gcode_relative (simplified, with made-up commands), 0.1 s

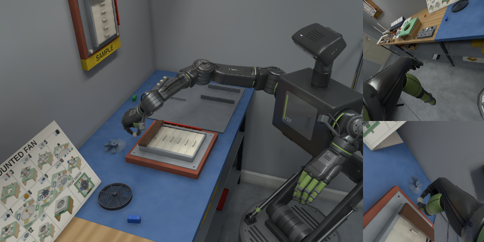R 651 -347 913, -18 -25 -95, 76 -65 3, 5, tips 16 32 124, 16 60 125, 7 45 62, -10 42 56, -22 42 51. L 322 301 1000, 0 0 -100, -100 0 0, 96, tips 15 12 123, 21 -106 124, 4 -106 125, -13 -107 122, -28 -104 102. Base. Camera 976 776 1744, -36 -74 -56, -89 46 -3

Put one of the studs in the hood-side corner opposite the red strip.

T1 G91 G1 X6.5 Y11.3 Z-9.4 A0.0 B0.0 C0.0 S0.0
T2 G91 G1 X-0.1 Y0.7 Z-0.2
